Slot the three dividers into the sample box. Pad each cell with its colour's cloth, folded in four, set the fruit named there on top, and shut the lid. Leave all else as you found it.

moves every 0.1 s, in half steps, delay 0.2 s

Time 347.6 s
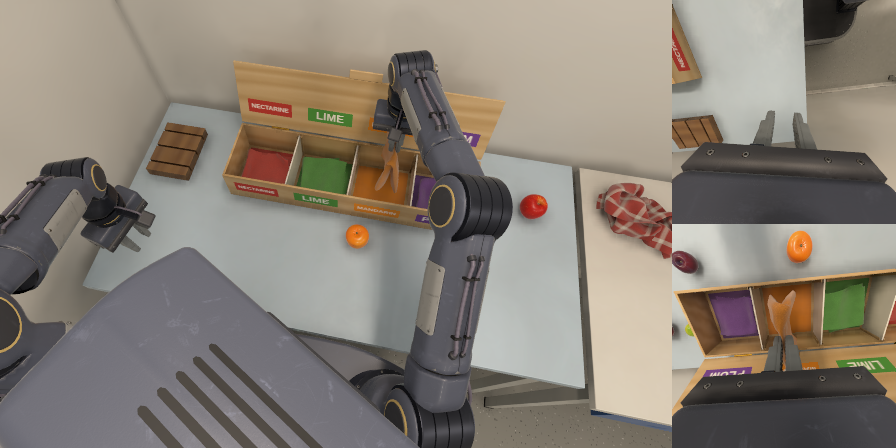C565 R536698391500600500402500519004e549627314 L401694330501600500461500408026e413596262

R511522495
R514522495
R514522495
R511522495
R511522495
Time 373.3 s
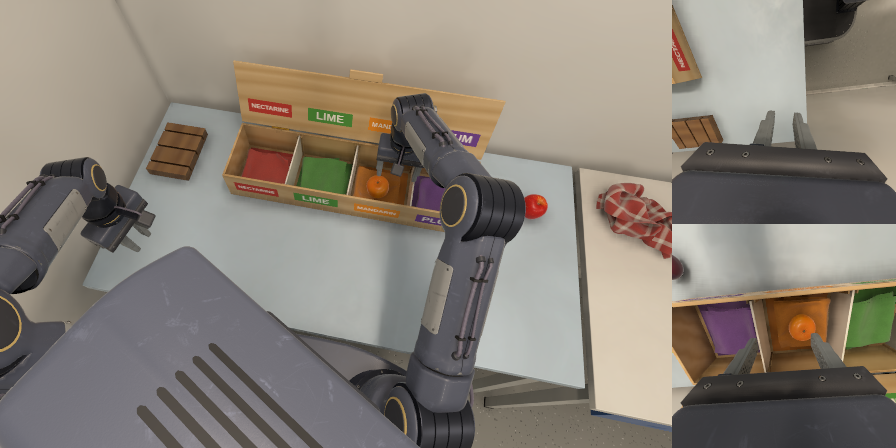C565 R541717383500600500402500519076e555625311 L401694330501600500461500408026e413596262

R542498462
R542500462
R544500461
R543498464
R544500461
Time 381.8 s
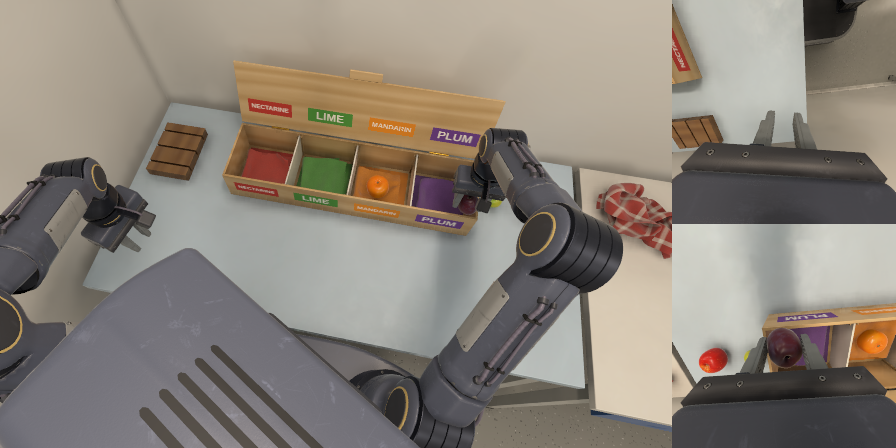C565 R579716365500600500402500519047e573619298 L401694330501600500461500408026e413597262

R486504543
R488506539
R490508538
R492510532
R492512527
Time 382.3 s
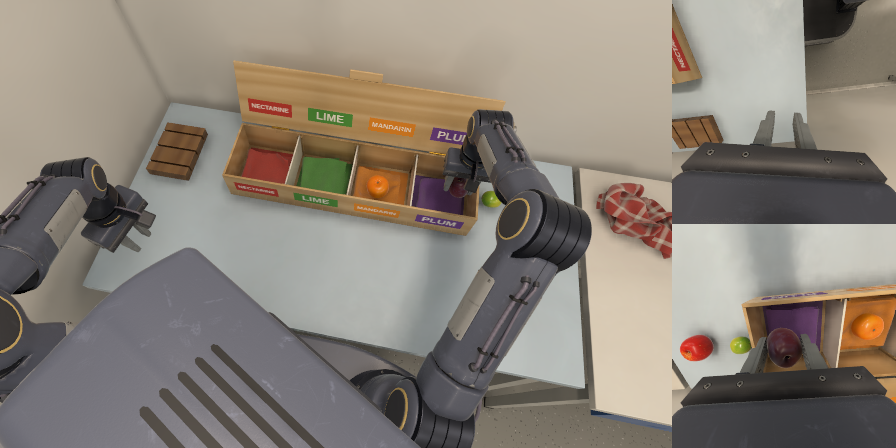C565 R576718377500600499402500519047e570627307 L401694330501600500461500408026e413596262

R493520522
R495528518
R497538514
R498544511
R499544506
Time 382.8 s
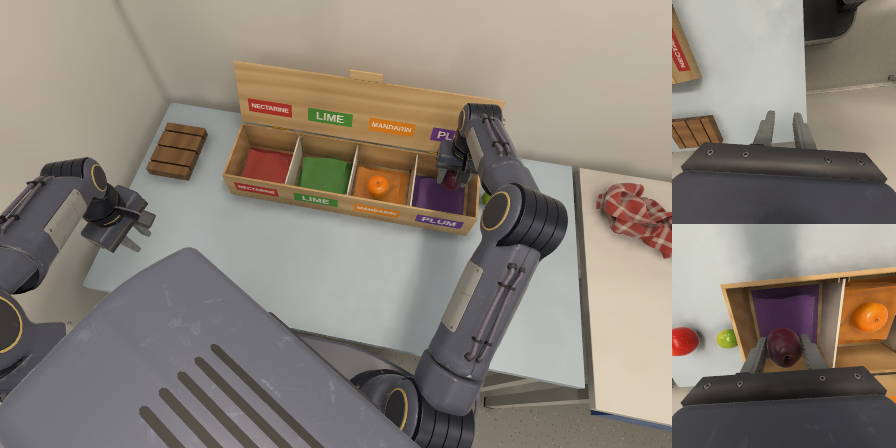C565 R574723384500600500402500519047e568634313 L401694330501600500461500408026e413596262

R499542503
R500538500
R500534500
R501532497
R501528497
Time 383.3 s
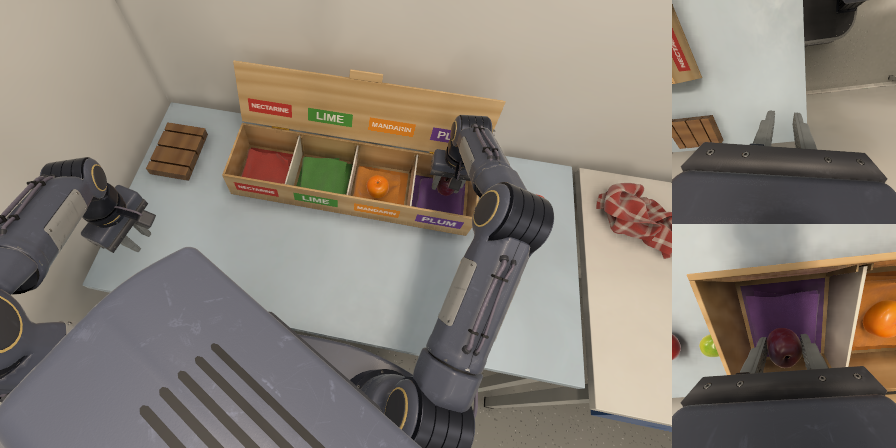C565 R574735385500600500402500519047e568640316 L401694330501600500461500408026e413596262

R501526497
R502520499
R500516500
R499514498
hold
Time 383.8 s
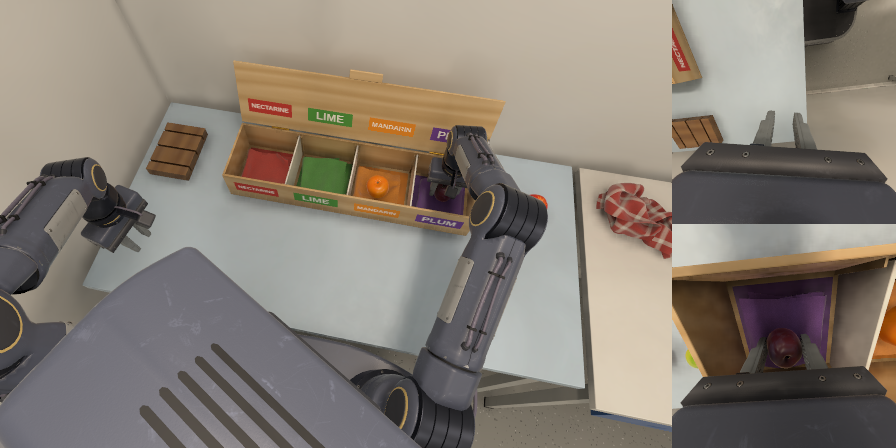C565 R574742385500600500402500519047e569644318 L401694330501600500461500408026e413596262

hold
hold
R501498497
R501500497
R502502499
hold
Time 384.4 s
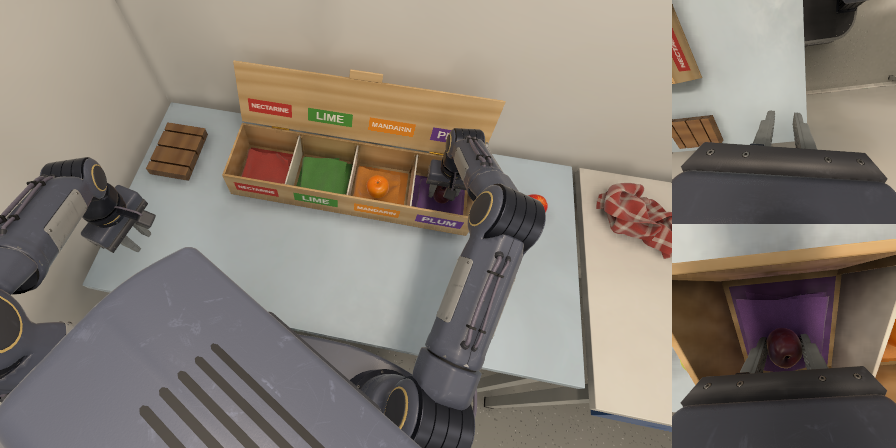C565 R574744385500600500402500519047e569644318 L401694330501600500461500408026e413596262

R499502498
R499502498
R501502497
R501502497
R501502497501498502500
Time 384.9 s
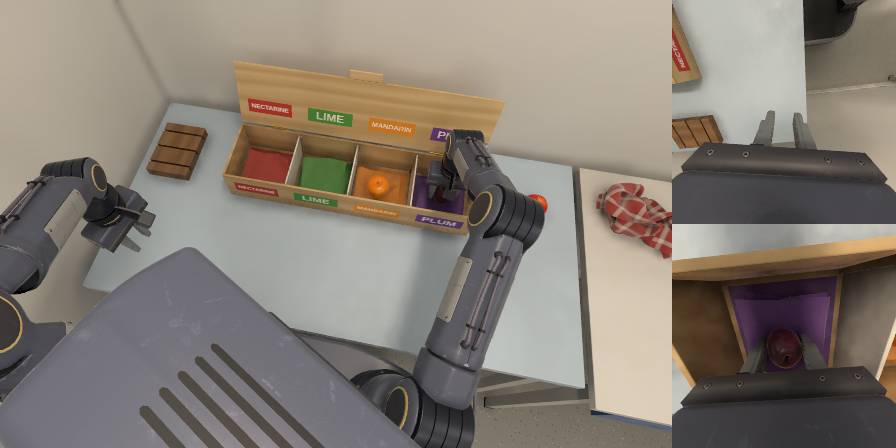C565 R574745386500600500402500519047e569645319 L401694330501600500461500408026e413596262

hold
R501502497
R499502498
R499502498
R499498498
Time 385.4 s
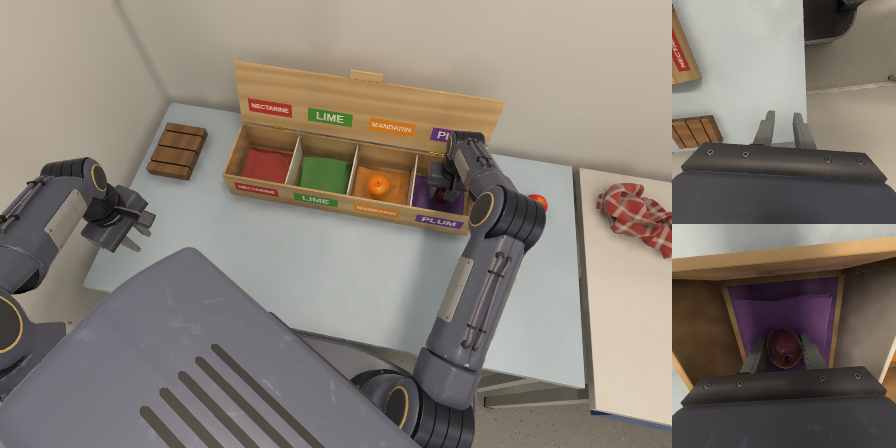C565 R574746385500600500402500518047e569645319 L401694330501600500461500408026e413596262

hold
hold
R502498499
hold
hold
R499498498500500500521
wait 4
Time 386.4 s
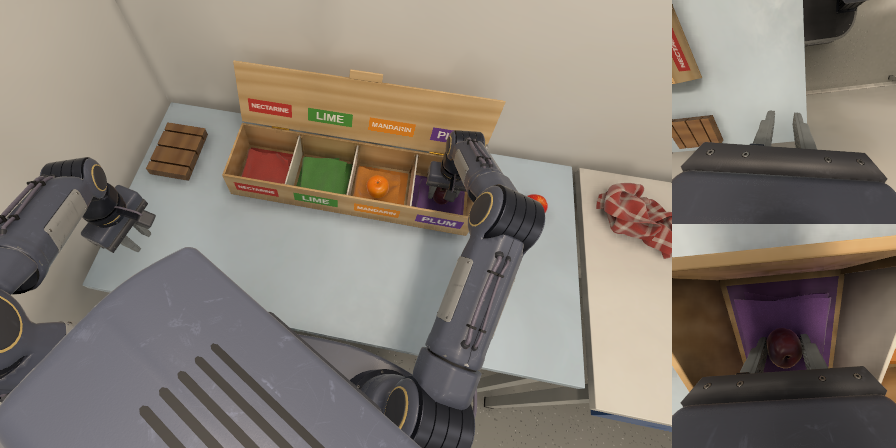C565 R574746385500600500402500518047e569646319 L401694330501600500461500408026e413596262

hold
hold
hold
hold
hold
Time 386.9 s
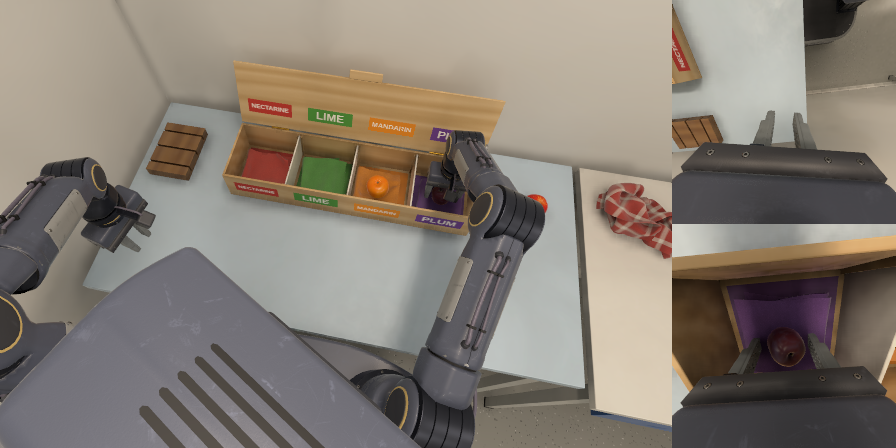C565 R574746385500600500402500518068e569645319 L401694330501600500461500408026e413596262

R501482497
R501464497500502500500
R501452497
R501448497
R501446497
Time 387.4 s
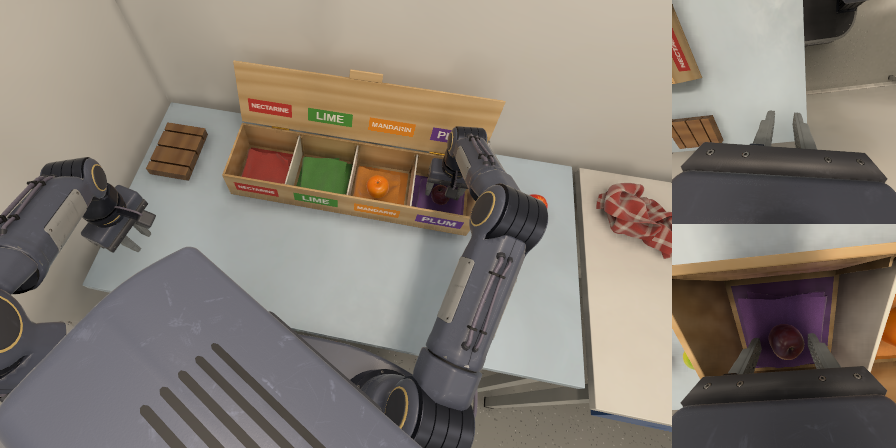C565 R574740385500600500402500519068e569642317 L401694330501600500461500408026e413596262

R501446497
R502444496
R504446495
R504450495
R504460495
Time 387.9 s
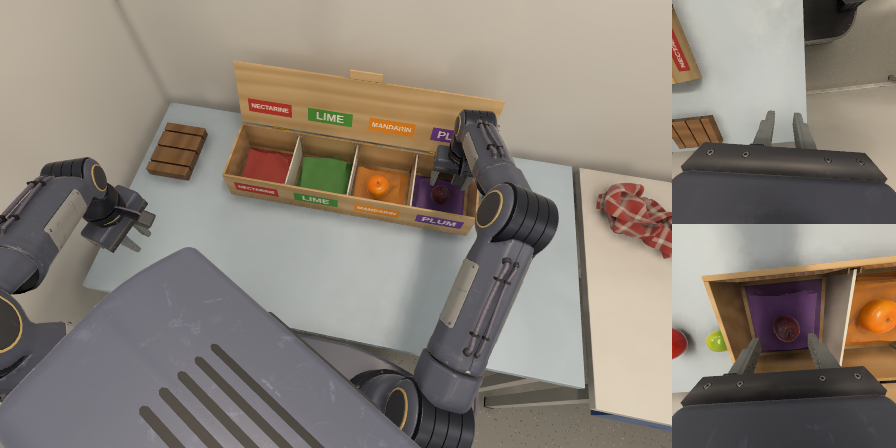C565 R574725385500600500402500519068e568634313 L401694330501600500461500408026e413596262

R502476496
R501490497
hold
hold
R503496498500504500506
R508494497502510499500
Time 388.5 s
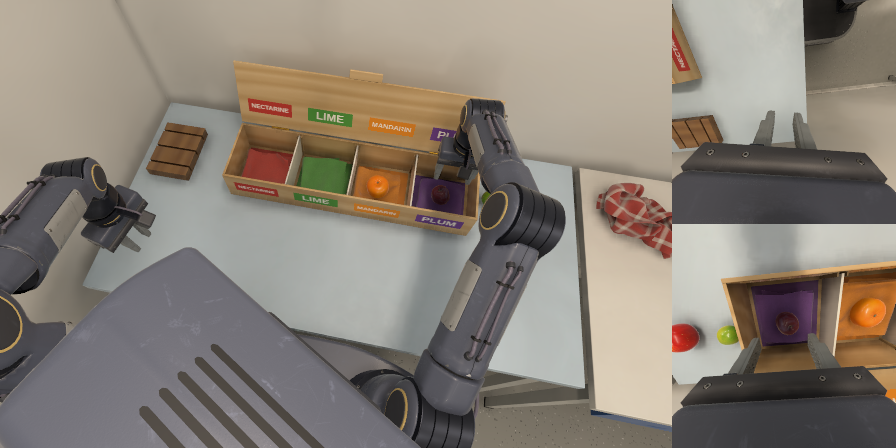C565 R575720385500600500402500519068e568632312 L401694330501600500461500408026e413597262

R512492497502514499500
R514492495500518500500
R517492496500522500500
R517490496503524501500
R519490497503526501500
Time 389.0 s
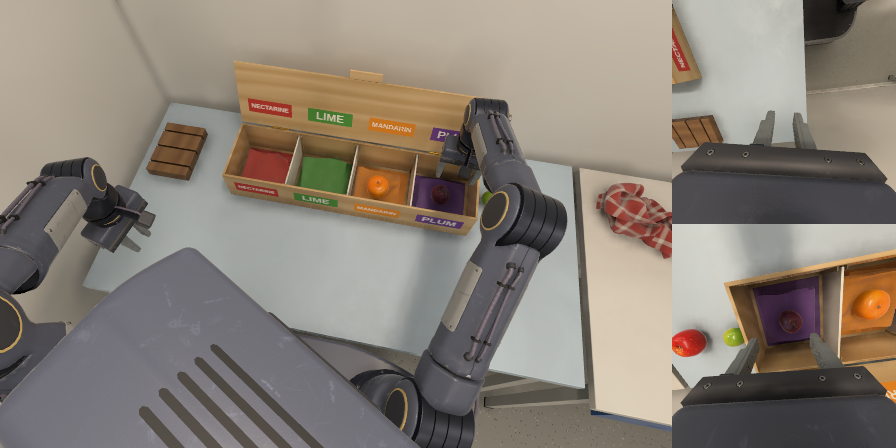C565 R577718384500600500405500531074e569631311 L401694330501600500461500408026e413596262

R524490496502530499500
R524490496502530499500
R524490496503530501500
R524494496503530501500
R525496498503530501500
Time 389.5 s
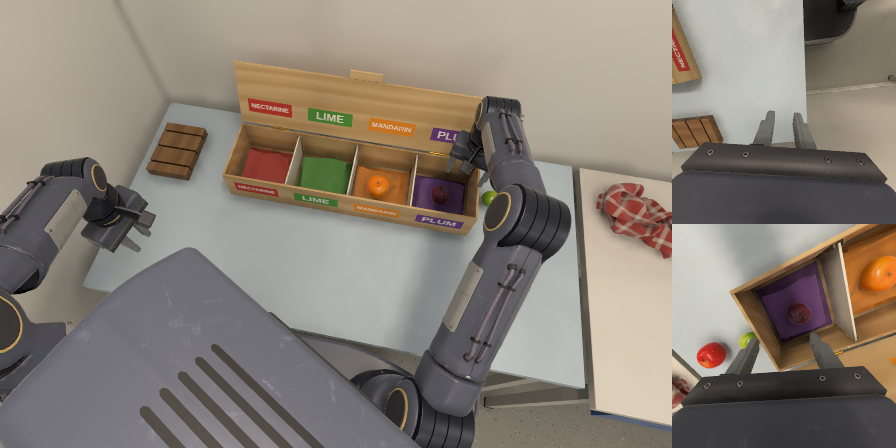C565 R583716384501600502416499554074e569630310 L401694330501600500461500408026e413596262

R523496499500530500500
R525496498500532500500
R524500496501530502500
R525500495501530502500
R527500496501530502500
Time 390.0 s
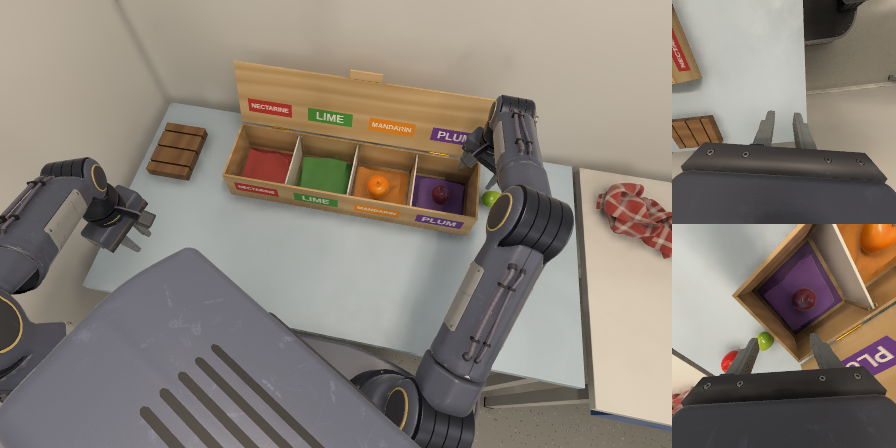C565 R589716384501600503435498576074e571631310 L401694330501600500461500408026e413596262

R525502498500528500500
R527502496500530500500
R527504496500530500500
R525504498501530502500
R526504499501530502500
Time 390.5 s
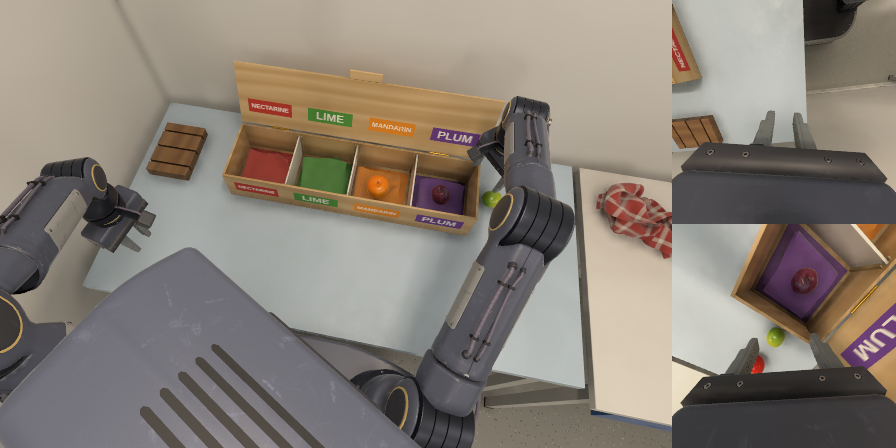C565 R597716383501600503459498591074e572633311 L401694330501600500461500408026e413596262

R526506499501530502500
R526508499500530500500
R523510499500530500500
R522510500501530502500
R522516500501530502500
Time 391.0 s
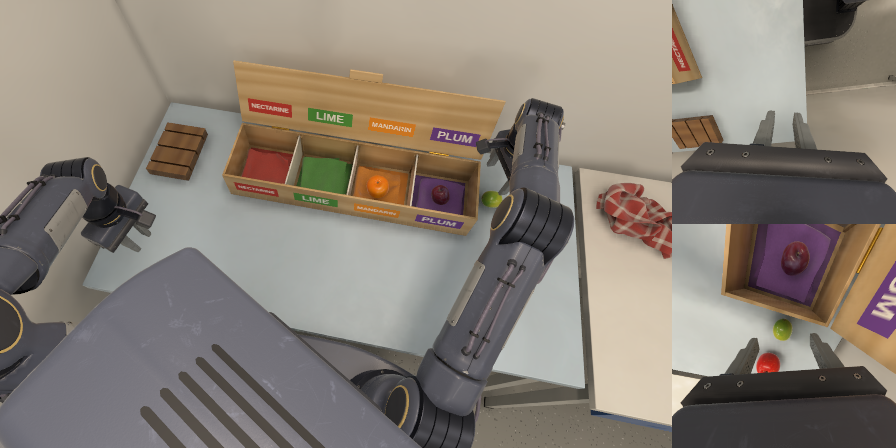C565 R603718383501600503485497599074e574637312 L401694330501600500461500408026e413596262

R521528503500530500500
R519540504500528500500
R514548503500524500500
R510548500502518499500
R503542501503510501500
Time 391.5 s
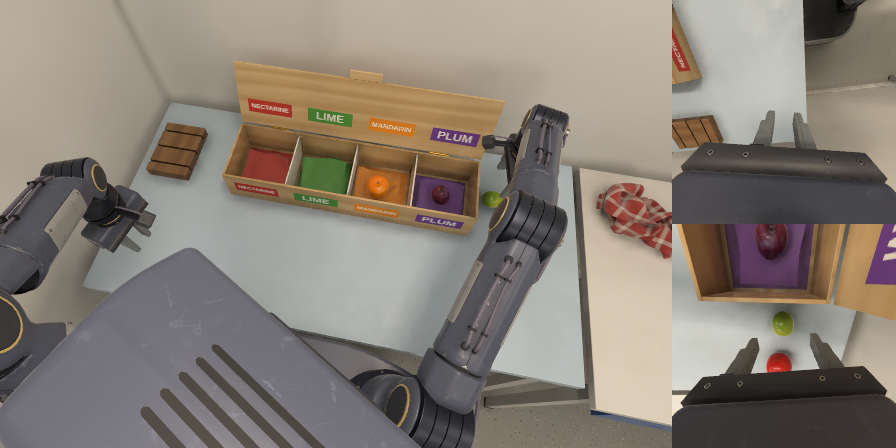C565 R609726384501600503512497599074e576645315 L401694330501600500461500408026e413596262

R499536498
R499530498
R499516498500500500500
hold
R501498497
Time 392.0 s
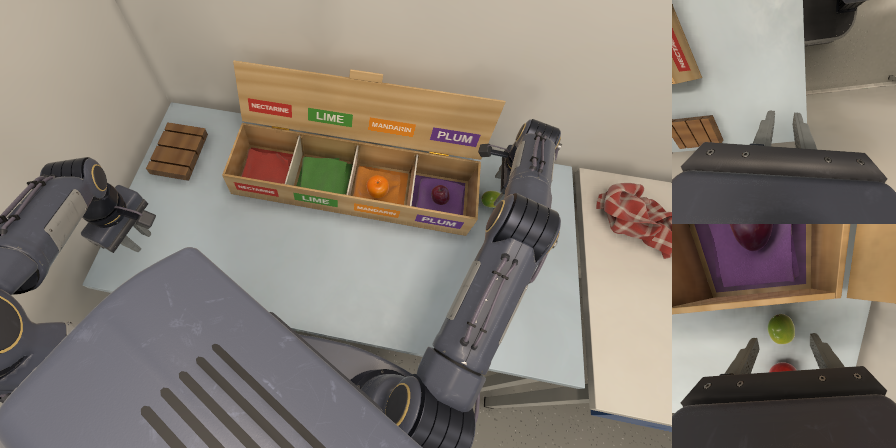C565 R610736385501600503519496598074e577650317 L401694330501600500461500408026e413596262

hold
hold
R499502498
R498508497
R499510496
R499510496
